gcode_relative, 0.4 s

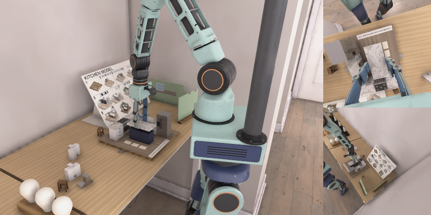R 337 -189 116, 0 1 -100, 36 93 0, 57. Base. Camera 93 839 662, 13 -90 -41, -99 -15 1

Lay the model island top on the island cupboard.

G91 G1 X0.6 Y-1.3 Z-5.9 A-0.4 B-0.5 C0.6 S47.5
